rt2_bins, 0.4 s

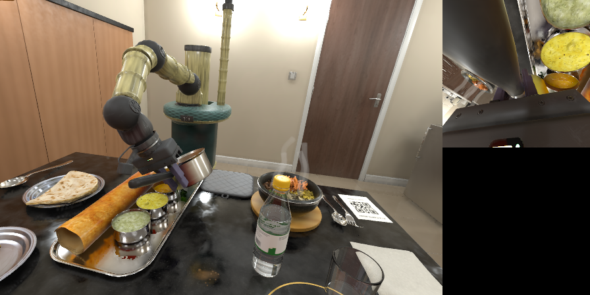R 661 160 109, -24 50 -83, -12 -86 -49, 25. Camera 1145 326 391, -94 -12 -32, -15 99 8

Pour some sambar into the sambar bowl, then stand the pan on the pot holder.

0 127 128 130 144 125 128 254
